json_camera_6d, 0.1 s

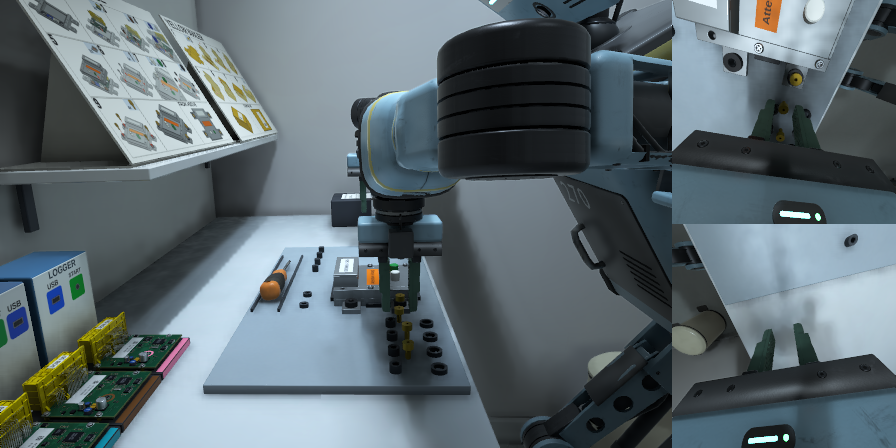R 84 -40 1089, 3 97 23, -100 1 6, 28. L 90 110 673, 4 97 23, 100 -2 -6, 26. Base. Camera 308, -4 -97 -23
{"right": {"position": [0.084, -0.040, 1.089], "rotation": [-0.056, 0.233, -0.971, -0.998, 0.013, 0.061], "gripper": 0.028}, "left": {"position": [0.090, 0.110, 0.673], "rotation": [0.058, -0.227, 0.972, 0.998, -0.021, -0.065], "gripper": 0.026}, "base": [0.000, 0.000, 0.000]}

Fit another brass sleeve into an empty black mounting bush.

{"right": {"position": [0.084, -0.040, 1.089], "rotation": [-0.056, 0.233, -0.971, -0.998, 0.013, 0.061], "gripper": 0.028}, "left": {"position": [0.090, 0.114, 0.674], "rotation": [0.058, -0.226, 0.972, 0.998, -0.021, -0.064], "gripper": 0.026}, "base": [0.000, 0.000, 0.000]}
